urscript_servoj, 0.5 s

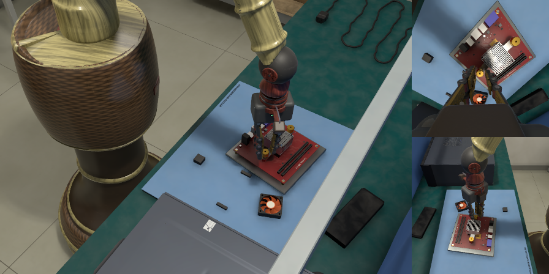R joints 22 25 39 88 0 28 -129, 544 -202 88, 1 0 -100, 96 29 1, 25. Torso joints 264. Camera 521 -964 997, -11 64 -76, 99 17 0
servoj([0.3779, 0.4319, 0.6721, 1.5414, 0.0040, 0.4854, -2.2444])
rq_move(207)
set_torso([0.264])

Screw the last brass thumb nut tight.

servoj([0.3775, 0.4355, 0.6741, 1.5376, 0.0023, 0.4856, -2.6272])
rq_move(225)
